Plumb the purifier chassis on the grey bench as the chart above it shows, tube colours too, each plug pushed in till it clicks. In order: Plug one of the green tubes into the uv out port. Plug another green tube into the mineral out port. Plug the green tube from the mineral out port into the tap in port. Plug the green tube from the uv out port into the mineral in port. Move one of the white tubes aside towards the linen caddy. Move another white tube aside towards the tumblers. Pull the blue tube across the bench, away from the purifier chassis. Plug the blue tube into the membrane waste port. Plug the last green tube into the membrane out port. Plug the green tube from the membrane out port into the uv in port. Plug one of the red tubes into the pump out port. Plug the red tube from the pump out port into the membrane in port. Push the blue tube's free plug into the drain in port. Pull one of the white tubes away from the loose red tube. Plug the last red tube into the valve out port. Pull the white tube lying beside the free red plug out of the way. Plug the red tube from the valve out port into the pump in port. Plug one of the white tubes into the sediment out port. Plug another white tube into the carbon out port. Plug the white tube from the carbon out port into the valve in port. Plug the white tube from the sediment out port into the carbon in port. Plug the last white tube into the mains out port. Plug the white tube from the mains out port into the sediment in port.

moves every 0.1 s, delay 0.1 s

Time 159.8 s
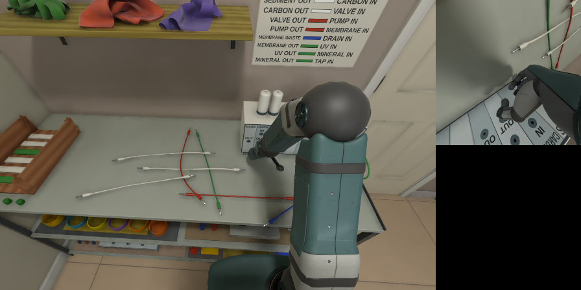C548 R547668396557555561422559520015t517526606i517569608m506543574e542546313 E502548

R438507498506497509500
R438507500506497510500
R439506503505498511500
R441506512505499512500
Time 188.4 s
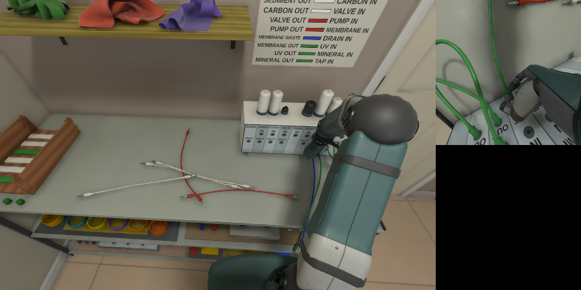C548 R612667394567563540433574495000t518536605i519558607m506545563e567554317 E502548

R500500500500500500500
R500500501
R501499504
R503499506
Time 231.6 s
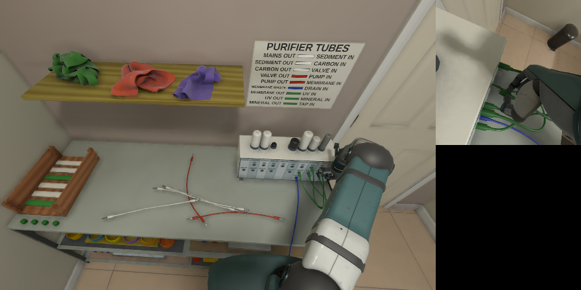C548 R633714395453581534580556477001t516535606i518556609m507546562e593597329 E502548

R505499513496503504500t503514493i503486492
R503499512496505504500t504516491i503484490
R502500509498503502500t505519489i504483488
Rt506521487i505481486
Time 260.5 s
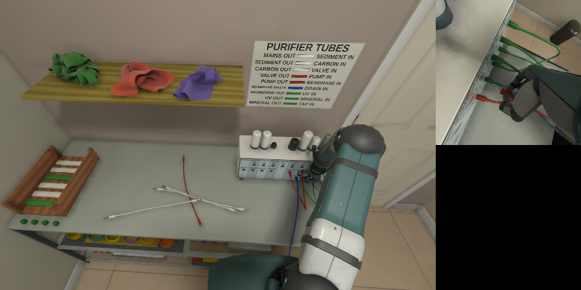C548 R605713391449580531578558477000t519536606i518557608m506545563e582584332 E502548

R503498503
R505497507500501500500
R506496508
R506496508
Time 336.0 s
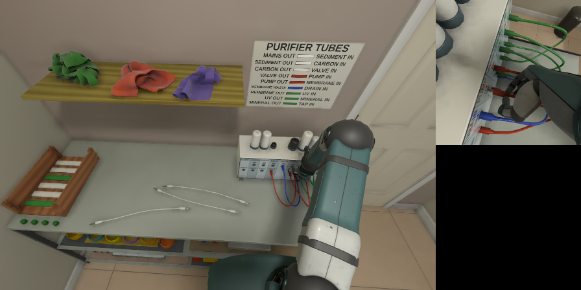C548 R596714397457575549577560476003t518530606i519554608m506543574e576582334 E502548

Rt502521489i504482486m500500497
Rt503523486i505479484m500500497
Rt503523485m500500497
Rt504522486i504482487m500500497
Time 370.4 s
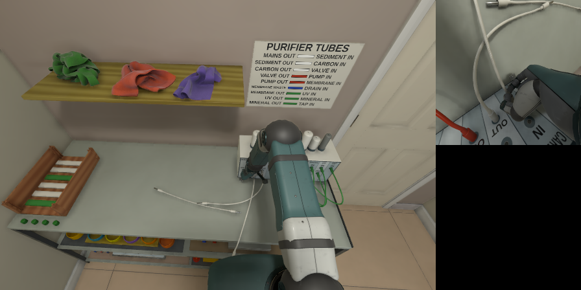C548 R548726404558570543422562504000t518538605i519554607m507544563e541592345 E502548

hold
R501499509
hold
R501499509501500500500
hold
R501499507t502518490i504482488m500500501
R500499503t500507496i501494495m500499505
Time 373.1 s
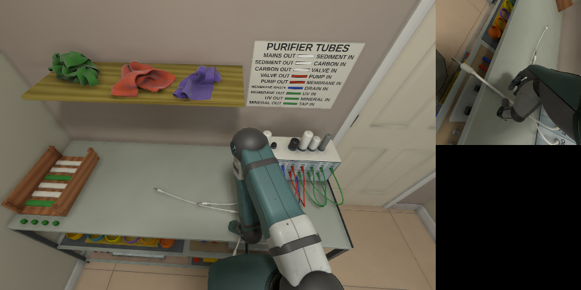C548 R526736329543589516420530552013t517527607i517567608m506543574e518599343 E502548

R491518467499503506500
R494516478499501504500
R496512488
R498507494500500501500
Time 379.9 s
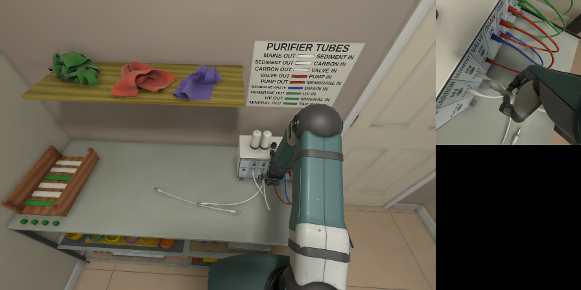C548 R556711387446576537577562485001t517534606i519555608m506544563e555573336 E502548

R523504517500508501500
R513504512
R506502507500501500500
hold
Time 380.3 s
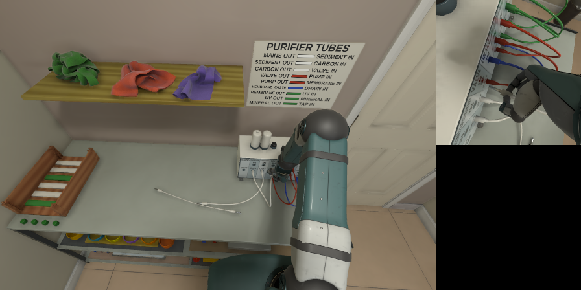C548 R567713394451575544573563473001t517534606i519555608m506544563e560577337 E502548

hold
hold
R504500504500501500500
R507501508
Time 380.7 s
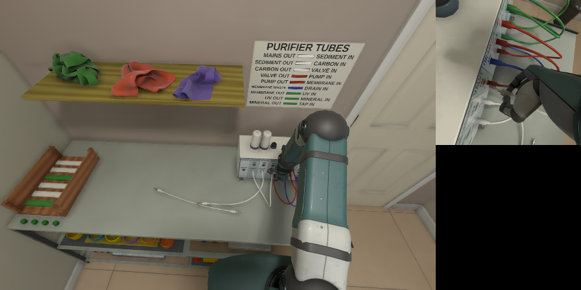C548 R567713395451575544573563473001t517534606i519555608m506544563e561578337 E502548

R506501507
hold
R501499502
R500500502
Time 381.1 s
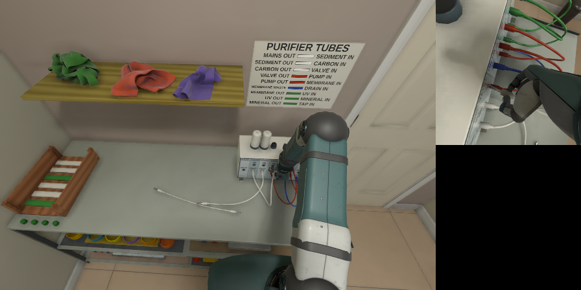C548 R569713397451575544572563472001t517534606i519555608m506544563e562579338 E502548

R500500503
R500500504
R501500505
R502501505
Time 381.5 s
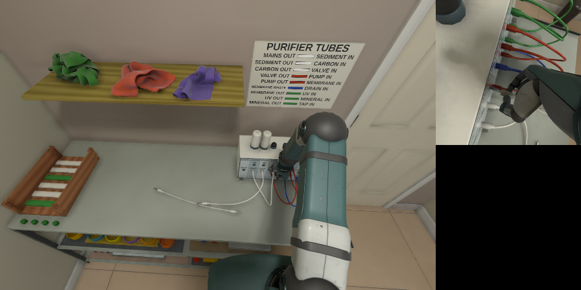C548 R569713399451575545572563472001t517534606i519555608m506544563e562580338 E502548

R502501503
Rt504522486i505477483
hold
hold
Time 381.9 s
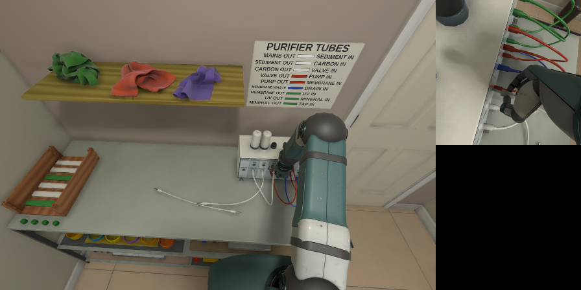C548 R570714400451575545572563472000t516534606i519555609m506544563e562580338 E502548

hold
R503500503502494498500
R505501507504489496500
R505501511500494499500
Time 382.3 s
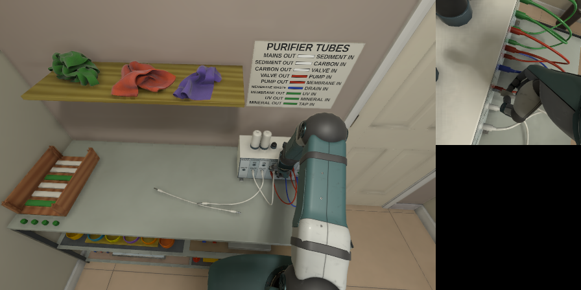C548 R571714400450575543575562477001t516534606i519555609m506544563e562580338 E502548

R504499514496503502500
R503499515496505502500
R502500512498502501500
hold
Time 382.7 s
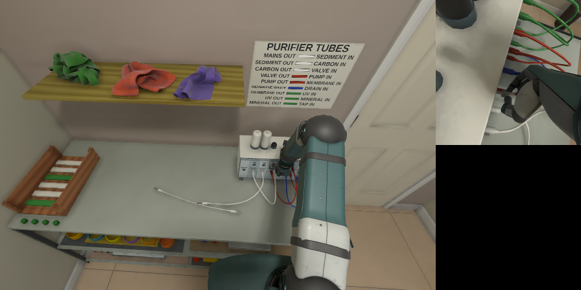C548 R572714403451576542573562472000t514535606i519555609m506544563e563583340 E502548

hold
hold
hold
R501499505
R501499502t506516490i504483488m500500502
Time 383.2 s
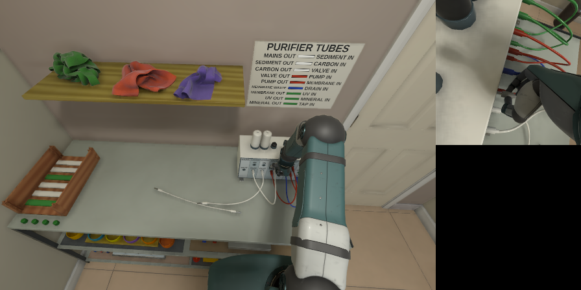C548 R572714403451576542573563472000t514535606i519555609m506544563e563583340 E502548

R501500502t504505498i501498496m500500504
R501499502t503496500i499509499m500500507
R501498502t503494500i499510498m500499505
R502498501500499500500t503494501i499510499m500500503
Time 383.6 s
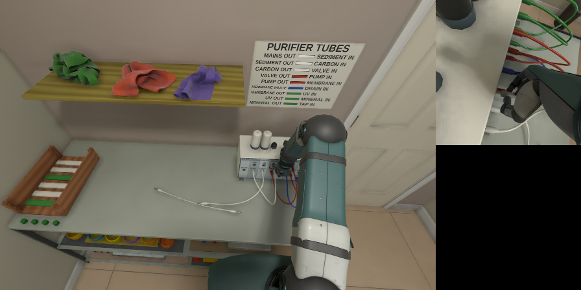C548 R572714402451576542573563472004t516532607i518559608m506544568e563582339 E502548

R502498494505501499500t502496500i499509500m500500502
R501499486509502498500t501501500i499506501m500500502
R500500486507502499500i499506501m500500502
R498502491t500505499i500499501m500500503
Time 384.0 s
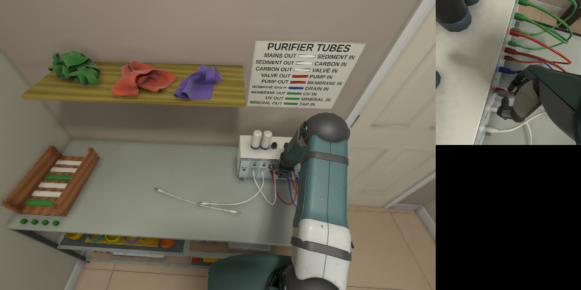C548 R572713399453574549574563476010t518529607i518564607m506544571e563580337 E502548

Rt499505500i500497501m500500503
R498502500t499505500i500496501
Rt500498500i501495500
Ri501495500
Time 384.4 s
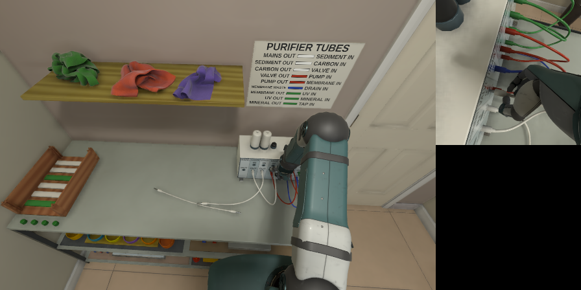C548 R571714399453573550573564476004t517533607i518561608m506544574e563579338 E502548

R499500501i501495500
R498500501500499500500t500499500i500495500
R499500501i501495500
Ri501495499
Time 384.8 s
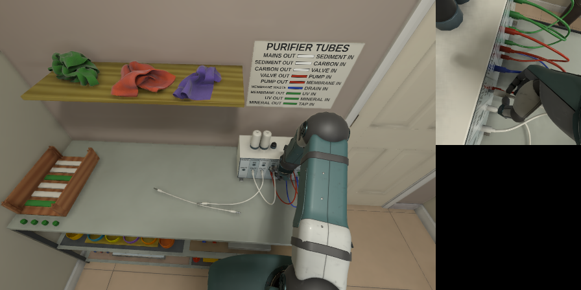C548 R571714399453573550573564476004t518530607i519555608m506544574e562580338 E502548

Ri501495499
Rt500504498i500496497
Rt501514494i502489492m500500497
Rt502522489i504482486
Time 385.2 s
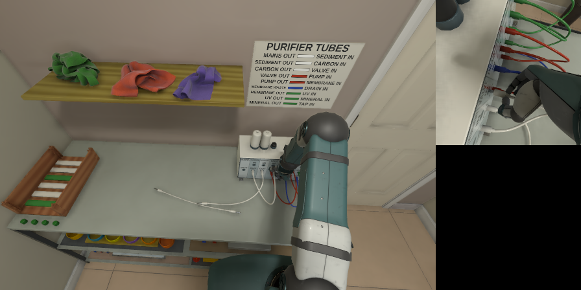C548 R571714399453573550574564476002t518531607i519553608m506544574e562580338 E502548

Rt503523486i505479484m500500497
Rt504523485i505479484m500500497
Rm500500497
Rt504523486i505480484m500500497
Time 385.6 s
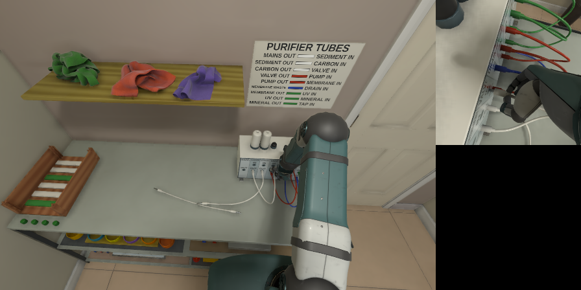C548 R571714399453573549574563476000t516535606i519551607m506544571e562580338 E502548

Rm500500497
hold
R500498503t504523485i505479483m500500497
R500498505
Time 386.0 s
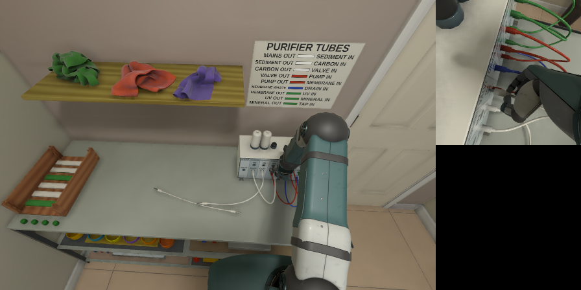C548 R571714399453573549574563476000t516535606i519551608m506545568e562580338 E502548

R501498507t505522485m500500497
R501498510
R501498512t505522486m500500497
R501497513
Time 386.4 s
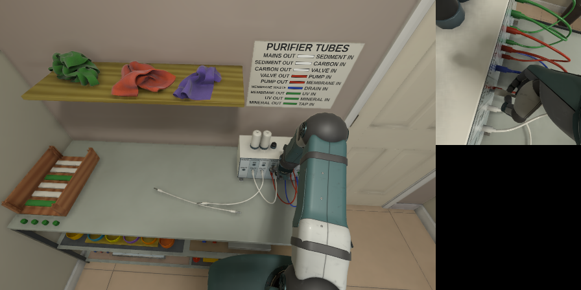C548 R571714400453573549573564476000t515536605i519551608m506545565e562580339 E502548

R501497515
R502497518
R502497519
R502497516
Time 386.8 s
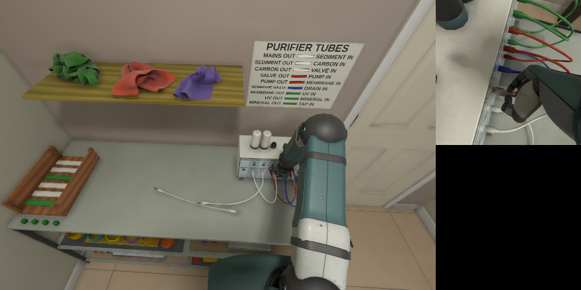C548 R571714402453573549573564476000t515537605i519552608m507545563e562581339 E502548

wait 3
R501496512
hold
R501496509t506519489i505481485
R501496504t504509495i502493493m500499504
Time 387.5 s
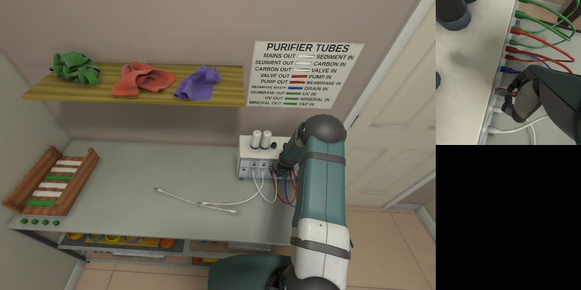C548 R571714403453573549573564475000t515537605i519552608m507545563e562582340 E502548

R501497501t503497500i499508499m500499509
Rt503492502i499513500m500500507
R503493499500500500500t503491502i499513500m500500504
R506486494500501500500t502492502i499511500m500500504
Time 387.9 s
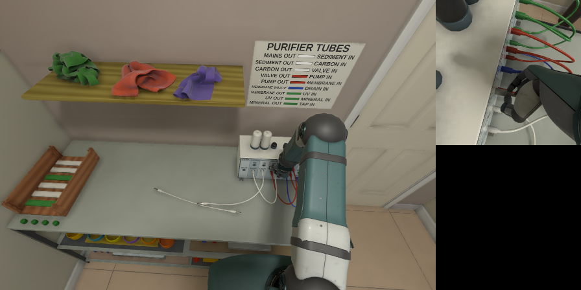C548 R571714402453573550573564476002t516534606i518558607m507543570e562581338 E502548

R502479487501498499500t500498500i498509500m500500503
R492474481503491497500m500500503
R478479480505483495500t499502499i499505501
R465491481506478493500i500499500
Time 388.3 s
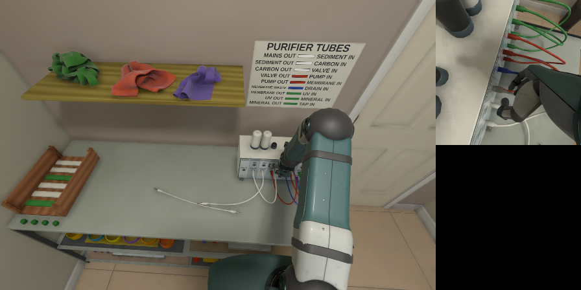C548 R569707398452573549576563481013t518528607i517568607m507544573e561573335 E502548

R457501484507475492500i500496500
R455507484508474492500
R455512483508474491500i500497500
R456517484508475492500
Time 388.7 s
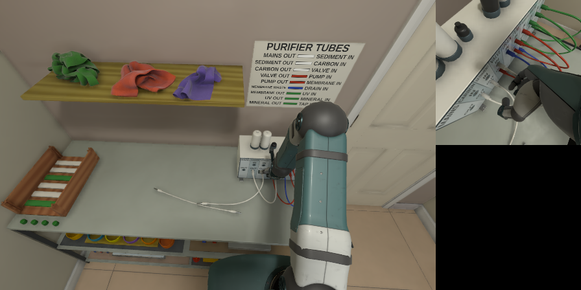C548 R553706390445574539583554515011t517529606i517567607m507544574e554569334 E502548

R456520485508476492500
R456522485508476492500
R456522484508476491500
R456521485509476491500
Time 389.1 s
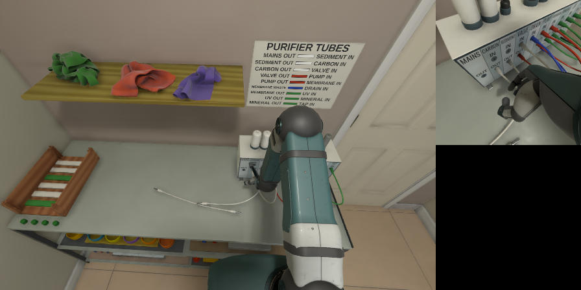C548 R536714383443578527577540550010t517529606i517565608m507544574e544576339 E502548

R456521485509476491500
R456522485509476491500
R456522485510476491500
R456521484511476491500
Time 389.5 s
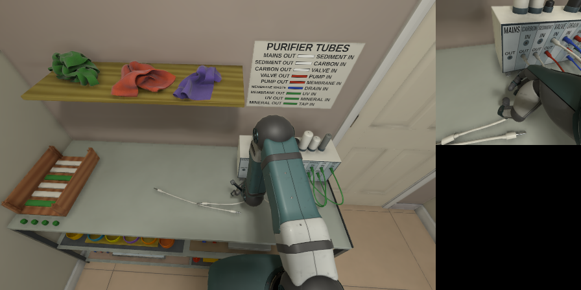C548 R518723377446582517558522578010t517529606i517565608m507544574e532587342 E502548

R456521484511476491500
R457521484511476491500
R459519486511478492500
R464517487510481494500
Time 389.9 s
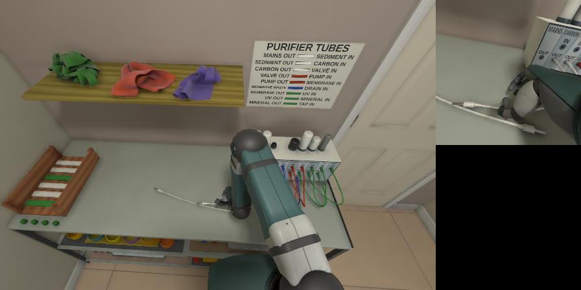C548 R501732370453587512529502596010t517529606i517565608m507544574e518600343 E502548

R471514489508485495500
R478510492506489496500
R486506494504493498500
R493503497
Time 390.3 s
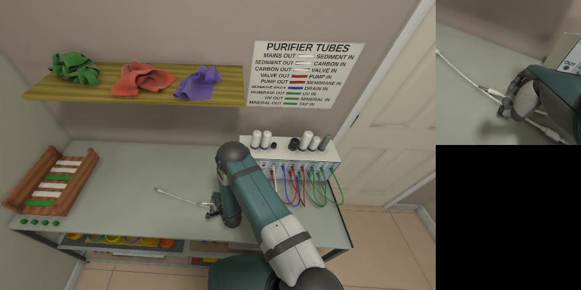C548 R489738366457590513506489599010t517529606i517565608m507544574e509608340 E502548

R498501499500499500500
R499500500
hold
hold
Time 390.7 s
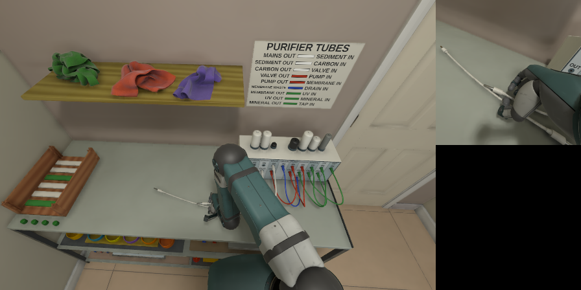C548 R487739365458590513503487599010t517529606i517565608m507544574e507610340 E502548

hold
hold
hold
R501500500
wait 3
R495503508491503500500
R490506516483506499500
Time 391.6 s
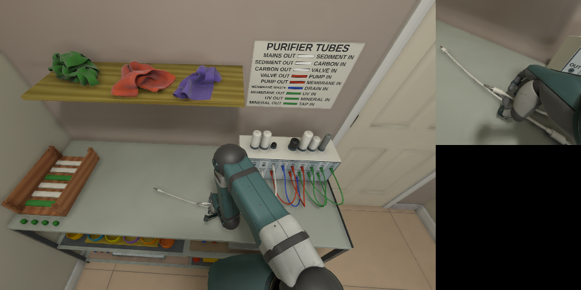C548 R487739365458590513503487599010t517529606i517565608m507544574e507610340 E502548

R487508519479507498500
R489509517481507498500
R493510511487505498500
R497510505494502499500t500503500i500497500
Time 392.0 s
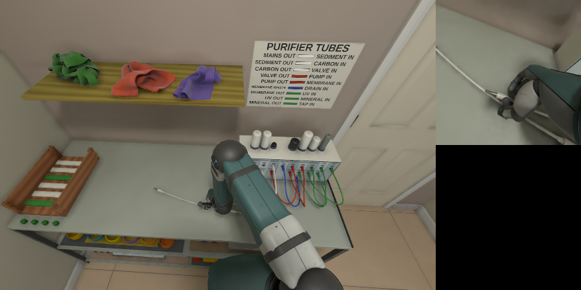C548 R482743371459591493512513598010t517529606i517565608m507544574e507605339 E502548

R500507500t501503499i501496499m500500499
R501504498t500502500i500497500m499500500
R502502505503503503500t500502499i500498499m500500499
R503502514507505505500i500498499m500500498
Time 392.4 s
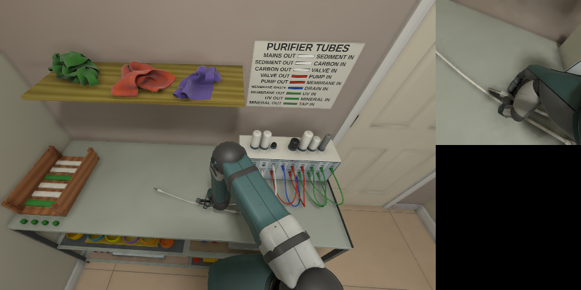C548 R481746372460591489514518597006t518532606i518562607m506544574e506607339 E502548

R503502519514502506500t500502499i500498499m500500497
R503502518518499505500t501502499i501497499m500500497
R502501511514499503500t500499501i499502501m500500502
Ri499502501
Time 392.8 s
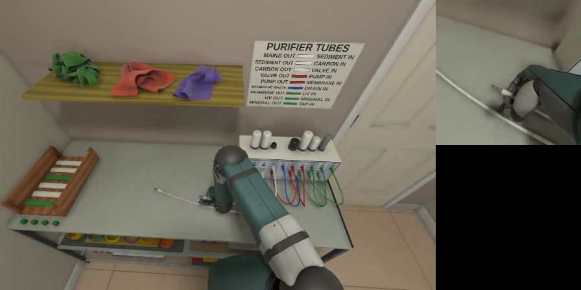C548 R482746379453588505516503599003t518533605i518560606m506544571e508613340 E502548

R501502501t501507498i501494498m500500502
R501503500500500500500t502516492i503485492m500500497
R500503500t502521488i504481488
Rm500500497
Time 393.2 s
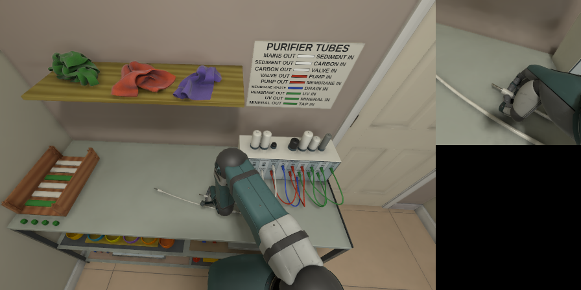C548 R482747380452587510516498599001t519535605i519559606m506544572e509615341 E502548

Rt502519489i504482489m500500497
Rm500500497
Rm500500497
Rm500500497
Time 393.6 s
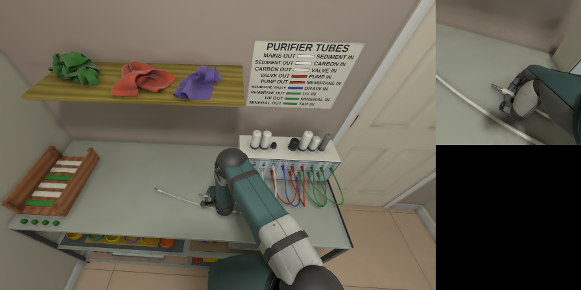C548 R482747381452587510516498599000t518537604i518559606m507544568e509615341 E502548

R500500500
R500491500i504481488m500500497
R502480500499502501500
R513470501495508503500t501515491i503484490m500501498
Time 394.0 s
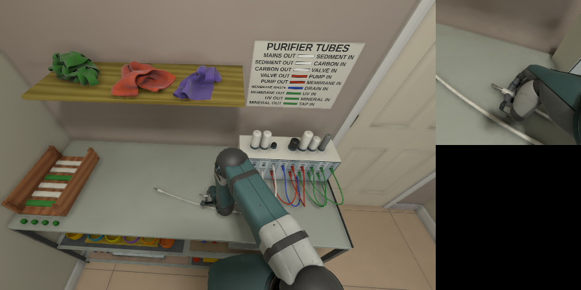C548 R483745380452587510516498599000t518537605i518559607m507544565e509614340 E502548

R525466503491514506500t501511494i503487492m500501498
R533468505489519508500t500508496i501490494
R537471505488522509500t501510495i502488493m500501499
R539474505487523509500t501513493i503486492m500501500
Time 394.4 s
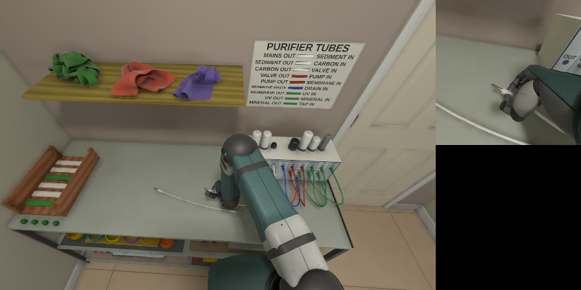C548 R491732382447584510533510594000t518537605i518559607m507545562e515599342 E502548

R540476506487524509500t502515491i503485490
R541478506488525509500t502517490i504483489m500500501
R542480505488525509500t503519488i504481487
R542482505489526509500
